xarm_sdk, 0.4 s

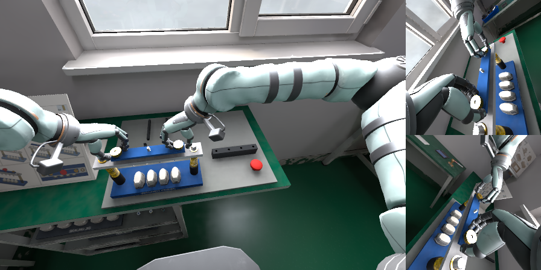R 419 1 202, 0 -2 -100, 24 97 -2, 32, tips 13 17 105, 20 61 105, 5 62 105. L 419 167 202, 0 0 -100, -67 74 1, 31, tips 12 -18 104, 20 -61 105, 5 -62 105. Base. Head -9 41. Camera 150 -13 549, 64 -12 -76, -16 -99 2
right.set_servo_cartesian([419.1, 1.1, 201.7, -178.9, 0.3, 166.1])
right.set_gripper_position(337)
right.move_thumb(12.5, 17.2, 104.7)
right.move_index(20.0, 61.2, 105.0)
right.move_middle(5.5, 62.3, 105.5)
left.set_servo_cartesian([418.8, 166.9, 201.9, 179.7, 0.0, -137.7])
left.set_gripper_position(327)
left.move_thumb(12.2, -17.7, 104.0)
left.move_index(20.3, -61.2, 105.4)
left.move_middle(5.3, -61.5, 105.3)
base.move(0.0, 0.0, 0.0)
head.move(-9.2, 41.0)

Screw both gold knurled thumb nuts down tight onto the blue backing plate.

right.set_servo_cartesian([420.7, 0.6, 202.8, -179.9, -0.2, 218.6])
right.set_gripper_position(339)
right.move_thumb(12.5, 16.9, 104.7)
right.move_index(20.0, 60.8, 105.0)
right.move_middle(5.5, 62.2, 105.4)
left.set_servo_cartesian([421.2, 165.5, 202.5, 180.0, 0.0, -106.9])
left.set_gripper_position(329)
left.move_thumb(12.4, -18.1, 104.0)
left.move_index(20.2, -60.7, 105.4)
left.move_middle(5.3, -60.8, 105.3)
base.move(0.1, 0.0, 0.0)
